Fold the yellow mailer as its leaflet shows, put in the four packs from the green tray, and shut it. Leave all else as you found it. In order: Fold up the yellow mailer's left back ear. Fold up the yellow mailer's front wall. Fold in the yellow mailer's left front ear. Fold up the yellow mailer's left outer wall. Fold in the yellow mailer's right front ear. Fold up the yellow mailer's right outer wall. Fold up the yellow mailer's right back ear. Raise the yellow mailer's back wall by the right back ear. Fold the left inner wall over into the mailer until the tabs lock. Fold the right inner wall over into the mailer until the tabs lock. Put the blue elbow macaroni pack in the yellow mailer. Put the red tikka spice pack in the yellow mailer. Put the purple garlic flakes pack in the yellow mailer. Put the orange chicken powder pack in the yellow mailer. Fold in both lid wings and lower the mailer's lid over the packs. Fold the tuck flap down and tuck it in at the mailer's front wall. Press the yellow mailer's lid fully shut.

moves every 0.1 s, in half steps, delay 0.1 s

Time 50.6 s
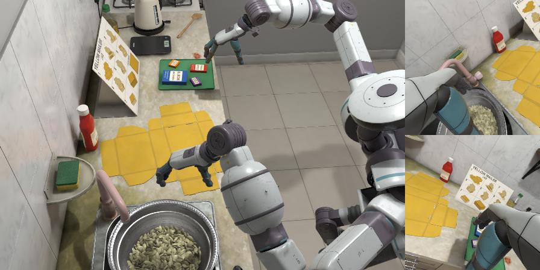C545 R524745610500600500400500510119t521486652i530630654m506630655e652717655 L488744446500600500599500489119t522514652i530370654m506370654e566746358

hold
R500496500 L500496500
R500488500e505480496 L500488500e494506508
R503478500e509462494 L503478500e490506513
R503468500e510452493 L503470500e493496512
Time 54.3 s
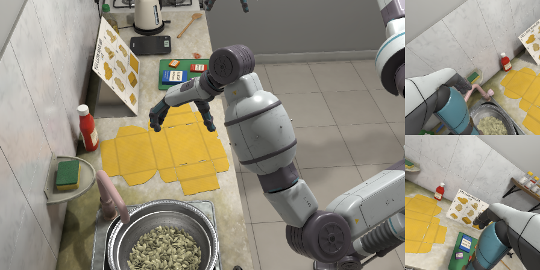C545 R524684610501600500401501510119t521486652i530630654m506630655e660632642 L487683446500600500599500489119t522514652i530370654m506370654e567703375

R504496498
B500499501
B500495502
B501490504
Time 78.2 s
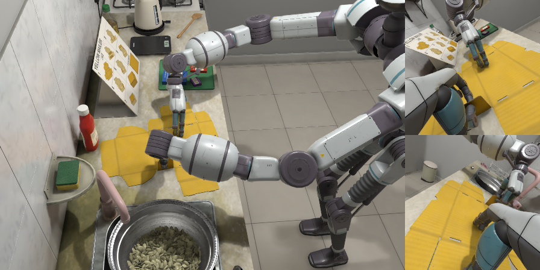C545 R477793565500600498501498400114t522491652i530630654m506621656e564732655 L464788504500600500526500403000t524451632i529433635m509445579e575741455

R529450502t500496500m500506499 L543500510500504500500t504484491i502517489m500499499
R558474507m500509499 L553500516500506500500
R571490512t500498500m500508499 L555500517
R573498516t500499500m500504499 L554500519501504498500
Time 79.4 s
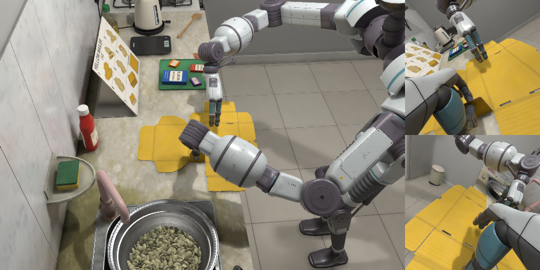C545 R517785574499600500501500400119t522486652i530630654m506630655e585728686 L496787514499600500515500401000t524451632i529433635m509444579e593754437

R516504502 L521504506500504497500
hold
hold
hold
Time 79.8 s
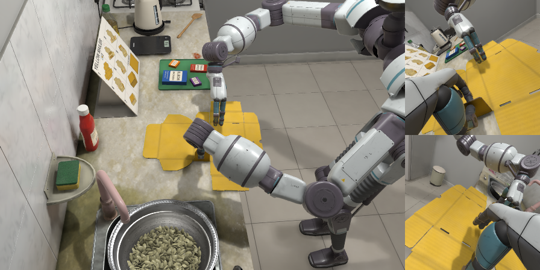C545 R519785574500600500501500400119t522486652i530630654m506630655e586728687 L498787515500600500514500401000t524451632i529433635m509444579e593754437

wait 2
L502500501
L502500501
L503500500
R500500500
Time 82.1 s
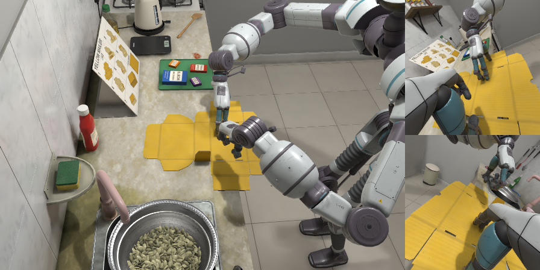C545 R523795571499600497493497400119t521485652i530630654m506630654e589732688 L529776513493599509556511418030t524477637i524408637m509445592e626758411

L549502512505466504500
L542504517505464504500
L540504520505464504500
L537504524502464504500
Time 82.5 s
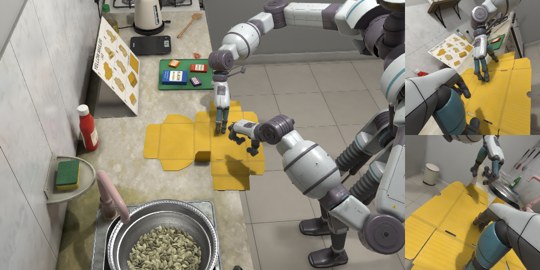C545 R523795571499600497494497400119t521486652i530630654m506630654e589732688 L540777516487599510576516437032t524478637i524406638m509445592e636763410

Rm500501502 L533504526502464504500
L529506528502464504500
Rt501502501 L529508528501464506500
L531508529501464506500
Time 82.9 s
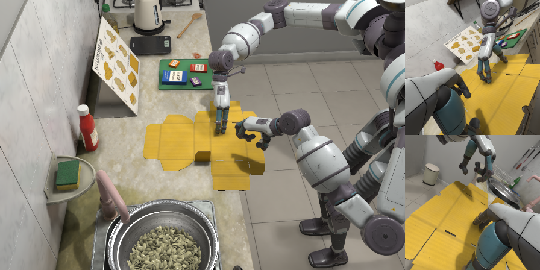C545 R523795571499600496493496400119t521486652i530630654m506630655e589732688 L548777521481598508589520460032t524478637i524406638m509445592e640774418

Rt501502501m499501501 L531508529501464506500
L528510529499464504500
L527516531501464506500
L527534531500470510500
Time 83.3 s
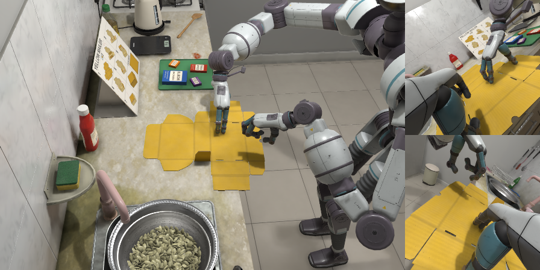C545 R523795571499600496493496400119t521486652i530630654m506630655e589732688 L555779527475597504596525486033t524478637i524406638m509445592e642788433

L524550528501476516500e547544544
L516556522501486516500e551528519
L506552515499496514500e547512501
L500534507
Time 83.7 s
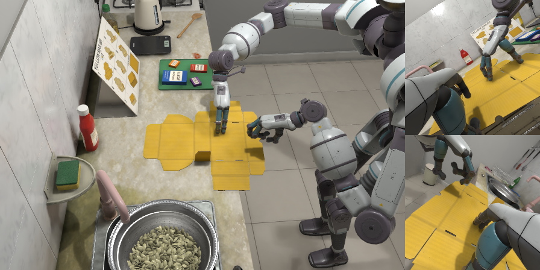C545 R523795571499600497494496400119t521486652i530630654m506630655e589732688 L559788533465594500594535501033t524478637i524406638m509445592e652794439

Rt502502501
hold
hold
Rm499501500 L497502498500500500500
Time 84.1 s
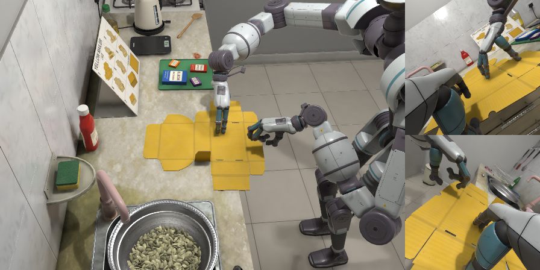C545 R523795571499600497494496400119t522486652i530630654m506630655e589732688 L559791533463593500593537501033t524478637i524406638m509445592e654794438

L497504498
R501522498 L497520500500500503500
Rt501502501m498501501 L493538502499500504500
R501520498 L486546502499500504500
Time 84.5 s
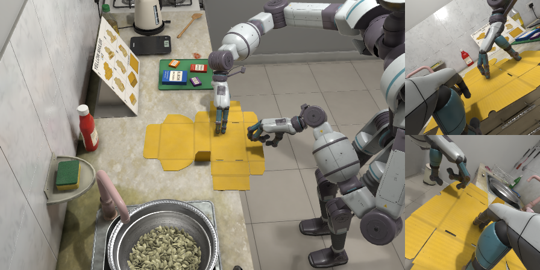C545 R523795571499600497494497400119t522486652i530630654m506630654e589732688 L559794533461592500592539501033t524478637i524406638m509445592e657795438

L479538501500498503500
L469518501e486500505
L460492500501496496500
L464468498502492491500
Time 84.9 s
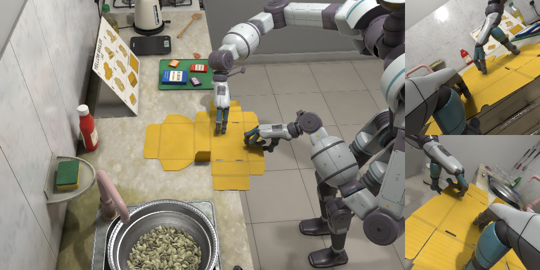C545 R523795571499600497494497400119t521487652i530630654m504631654e589732688 L554799534460592499592540502033t523479637i524406638m509445592e654795439

Rm501501501 L470450497501484488500
L465444496500478490500e434514560
Rm503501502 L458448496500474493500t501498499e430512565
Rm504500502 L448458495497470500500t502497499e439510567
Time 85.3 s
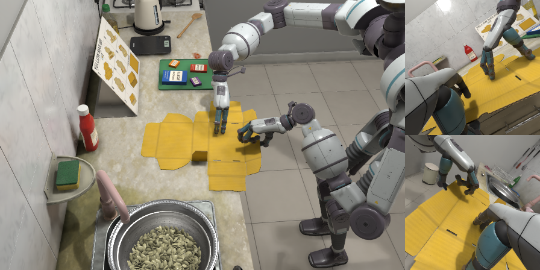C545 R523795571499600497493497400119t522487652i530630654m503631654e589732688 L548790532467594496593534514034t522480637i524406638m509445592e642798450

Rt500499500 L442470496497470508500e447508563
Rm505499501 L440486497496470512500t502497498e457506553
L441502495495472514500
Rm505498501 L445512496494476511500
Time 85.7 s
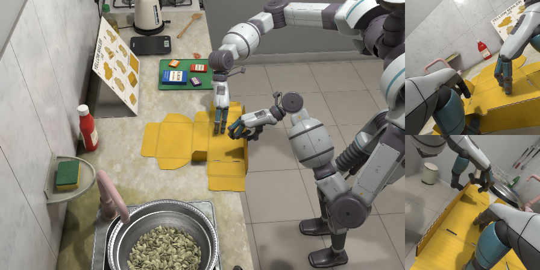C545 R523795571499600497492497400119t522488652i530630654m504633655e589732688 L536785530463592486586539532033t523478636i524406638m509445592e633799461

Rt499498499 L454516498497482508500
Rm504496501 L472494497
Rm504495501 L494470491499498502500t502499500e480492500
Rm504494501 L509460482499510494500e485486476
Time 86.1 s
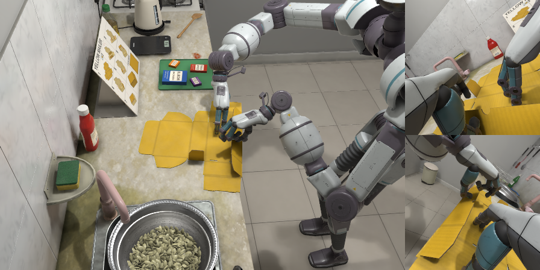C545 R523795571499600497492497400119t523487652i530630654m505634654e589732688 L529784529461590481581544540031t524477635i524406638m509445592e629799465

Rt498498500 L516464472500522487500t501500501e497482455
Rm504493502 L521476466501528483500e510478437
R503520502m503493502 L522492464501532483500e518476428
Rt498499500m502493502 L521500466501534483500t499501500
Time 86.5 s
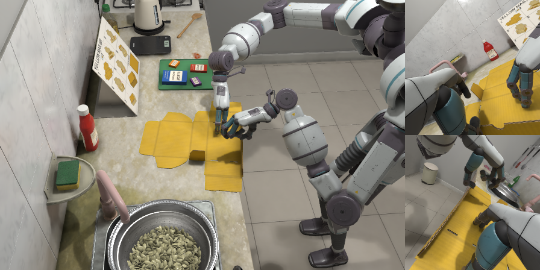C545 R523795571499600497492497400119t522486652i530630654m507632654e589732688 L533778523467593487590536526031t525477636i524406638m509445592e631794452

L521502466500534480500t499501500
Rt498500500m501493502 L520500467500534480500
Rm501492502 L520500467502534481500
L520500467503534480500
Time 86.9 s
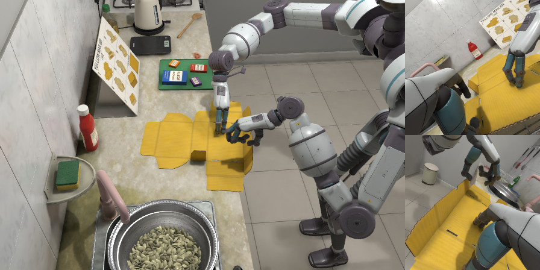C545 R523795571499600497492497400119t521486652i530630654m507632654e589732688 L539778517477597494597523501032t524478636i524406638m509445592e636788437

Rm500492502 L520500467501534478500
Rt499501500 L520500467500534480500
Rm500491502 L520502467502534481500
Rm500491503 L519502469502532481500
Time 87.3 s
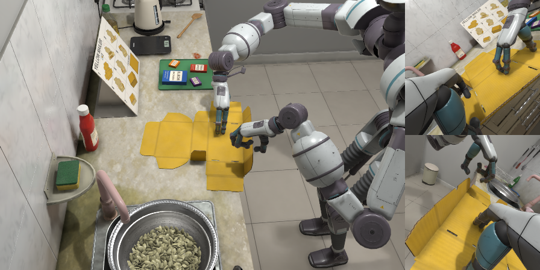C545 R523795571499600497493497400119t521485651i530630654m507632654e589732688 L545778510490600498597509476032t524478636i524406638m509445592e639779424

L516502472501528483500
Rt499502501 L508500483501518488500
Rm500491502
Rt499503501
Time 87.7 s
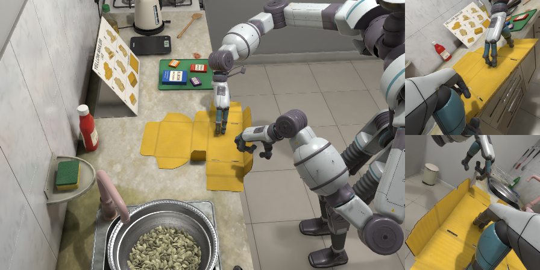C545 R523795571499600497493496400119t521485651i530630654m506631655e589732688 L548778505500600500592500460032t524478636i524406638m509445592e640774418

Rm500490502 L497502500
hold
Rm500490502
Rt499503501 L494502501
Rt499504501
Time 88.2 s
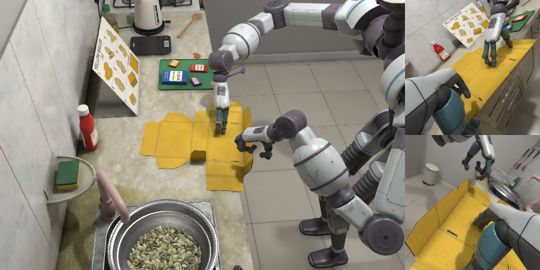C545 R523795571499600497493497400119t521485652i530630654m506631655e589732688 L548778505500600500592500460032t524478636i524406638m509445592e640774418

Rm500490502
hold
Rm500489502
Rt500505501
L496514499500502500500
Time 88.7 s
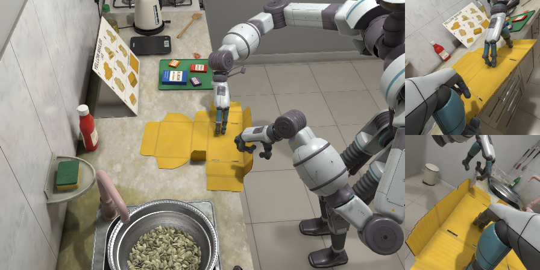C545 R523795571499600497493497400119t521486651i530630654m506631654e589732688 L548778505500600500592500460032t524478636i524406638m509445592e640774418

L491532498500508500500
Rt500506502 L486552495500514500500
Rm500488502 L485568493500518500500
Rt500507502 L475562496500522500500
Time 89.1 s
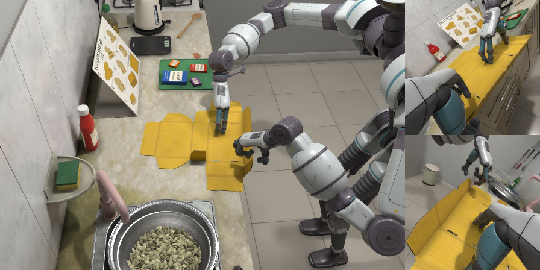C545 R523795571499600497494497400119t521486652i530630654m506631654e589732688 L546788504500600500588500452032t524478636i524406638m509445592e644775417

L462542504500526500500
Rt500507502m500488502 L454516510500530500500
Rt500507502 L457498517501534498500
Rt500508502m500487502 L463486522503536500500
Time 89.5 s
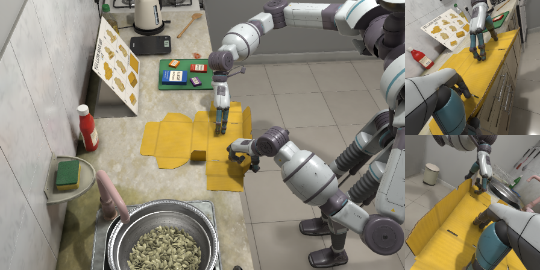C545 R523795571499600497494497400119t521487652i530630654m506631654e589732688 L538793506500600499574500433033t524478636i524406638m509445592e637773418

L469486527502536501500
L476490532500536500500t499500500
L479490534500534500500
L484494538501534498500
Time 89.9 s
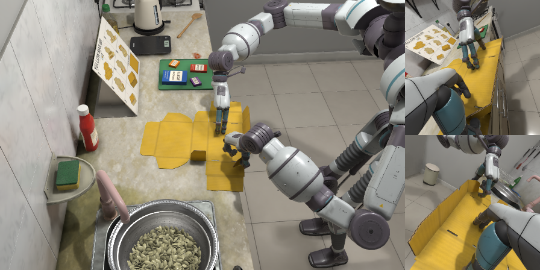C545 R523795571499600497494497400119t521487652i530630654m506631654e589732688 L532790513499600500553500415033t524479637i524406638m509445592e626770422

Rt500507501 L487496540501536498500
Rt500506501m500486502 L494500544500536500500
Rt500505501 L502502544500536500500t499499500
Rt500505501 L509506544498536499500
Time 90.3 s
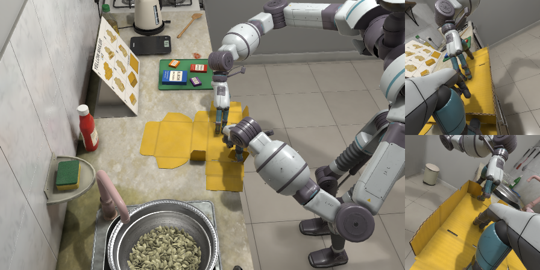C545 R523795571499600497494497400119t522486651i530630654m505631654e589732688 L532789522499600500528500404033t524479637i524406638m509445592e617770428

L516508545498536499500
L522512544500534497500
Rm501486502 L524512538501530498500t500499499
L517502521501522498500
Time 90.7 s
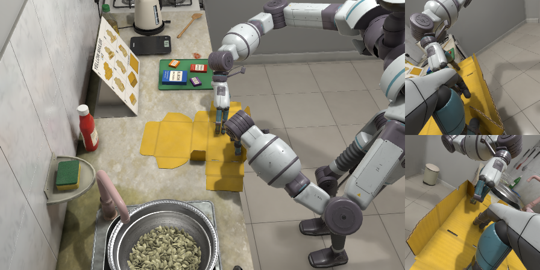C545 R523795571499600497494497400119t522486651i530630654m506631654e589732688 L536791531500600500503500400033t523478637i524406638m509445592e611770434

L503482492t501499500
Rm500485502 L494460465501498498500
L491446443504492501500
L493448434508484503500t501500500
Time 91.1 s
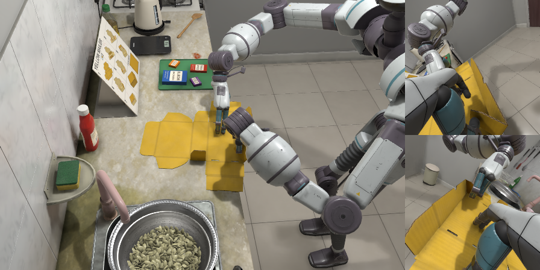C545 R523795571499600497494497400119t522487651i530630654m506630654e589732688 L536783525499600502501502400032t523478637i524406638m509445592e612767429

L497464438510474503500
L501480443515470504500
L503490450516468505500
L504494452516468505500
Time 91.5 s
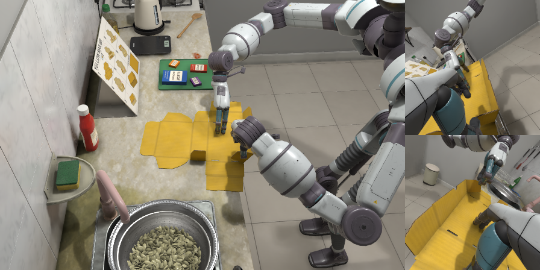C545 R523795571499600497494497400119t522487651i530630654m506630654e589732688 L537777512494599511522512403032t524478637i524406638m509445592e625766418

Rm500486503 L504494452516468505500
L504494452516468505500
L505496454516468505500
L504502455514468505500
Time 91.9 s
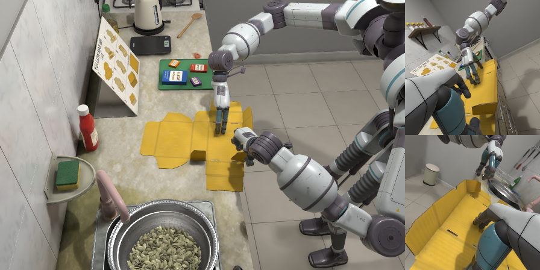C545 R523795571499600497494496400119t522487651i530630654m506630655e589732688 L538775503486597521544525414032t524478637i524406638m509445592e642766410

L503508460512466507500
L505518471511466509500
Rm501486502 L506528479509468512500
L503542490503468515500
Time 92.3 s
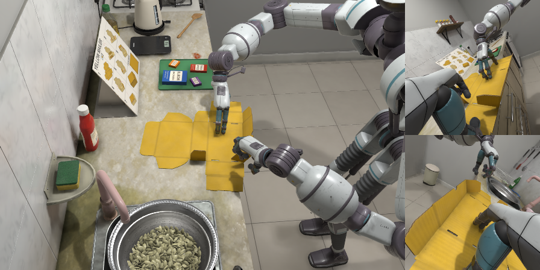C545 R523795571499600496494496400119t522487651i530630654m506630655e589732688 L539778496475594524562535429032t524478637i524406638m509445592e659768407

L503556500501468516500
L504560508499472517500
Rt499505501 L504556511498474516500
Rm500487502 L502540507497482510500
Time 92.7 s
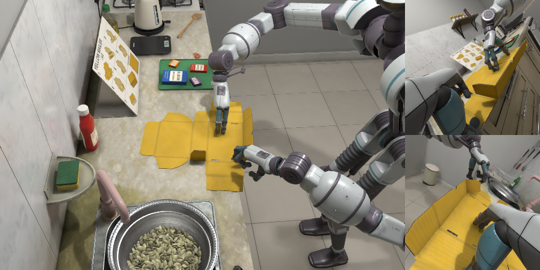C545 R523795571499600497493496400119t522487651i530630654m506630655e589732688 L540789496459590517571543444032t524478637i524406638m509445592e674779416

L499520504
L496506502499498502500
hold
hold
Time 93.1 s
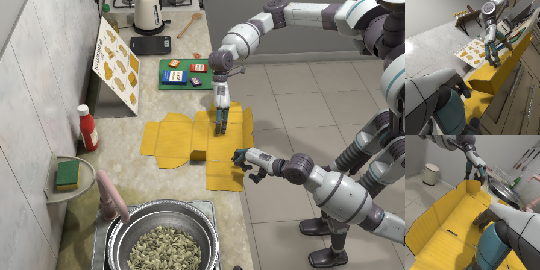C545 R523795571499600497494497400119t521487651i530630654m506630654e589732688 L540791496457589515572544446032t524478637i524406638m509445592e677782419

hold
hold
hold
Rt500505501
hold
hold
hold
hold
Rm500488502
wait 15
L497522500504502495500
Rm501489502 L496540499510506490500
L490548503513508490500
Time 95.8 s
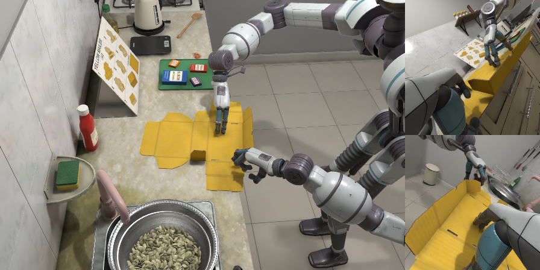C545 R523795571499600497494497400119t522488652i530630654m506630654e589732688 L540794496459590517572544446032t524478637i524406638m509445592e676781418

L484544508513508490500
L478528519509506494500
L471506525
Rm500489502 L468494531
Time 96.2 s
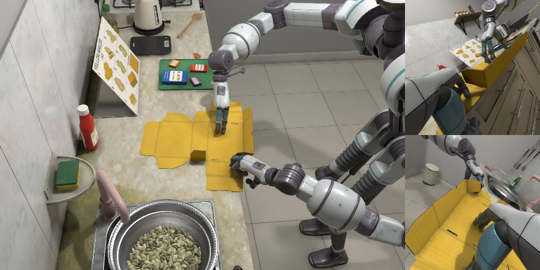C545 R523795571499600497493497400119t522488652i530630654m506630654e589732688 L536801499464590527572544446032t524478637i524406638m509445592e671782418

L470486530496502502500e462522529
L480468523490504507500
L489448517485506513500
L493444522481510515500
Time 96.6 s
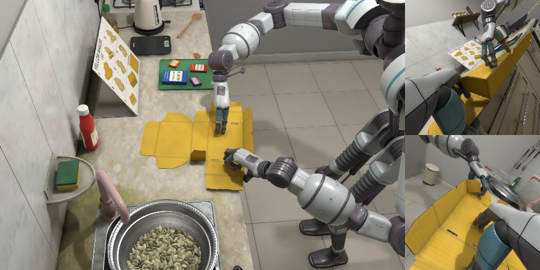C545 R523795571499600497493497400119t522488652i530630654m506630654e589732688 L531796504462590523569544442033t524479637i524406638m509445592e664784422

L491450531479512514500
L493466532478520509500t499499499
L496482525479528504500
L498492519482532501500t498498499
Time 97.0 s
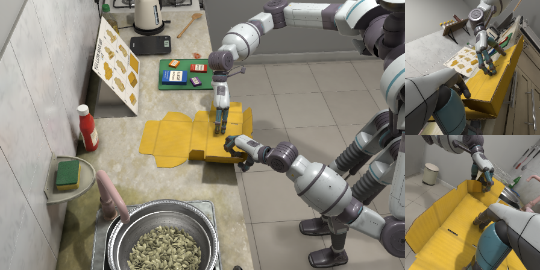C545 R523795571499600497493497400119t523488652i530630654m505631654e589732688 L530787510456589514557539428034t525480637i524406638m509445592e654779419

Rt498504500 L501496516484534498500
L501496516485534496500t498498499
Rt497504501 L499496517484534495500
Rm502488503 L498496519482534497500t498497498
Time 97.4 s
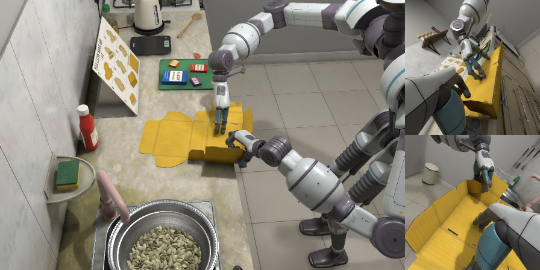C545 R523795571499600497493497400119t523488651i530630654m505630654e589732688 L531786514459590513537529412034t525479637i524406638m509445592e643771414

Rt497504501m503489503 L498498519484532495500t497497498
L495500519483530489500
L490502520479528484500
L483504519477526480500
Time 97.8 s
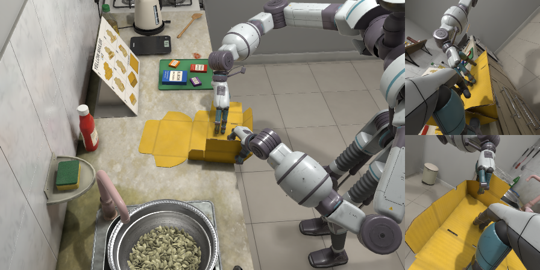C545 R523795571499600497492497400119t522488652i530630654m505630655e589732688 L531786517466594509516515403032t523478636i524406638m509445592e629766416

Rm504490502 L481506518478522476500
L481506521479520474500t498499500
Rm504490501 L481508521477520475500
L481508521477520475500
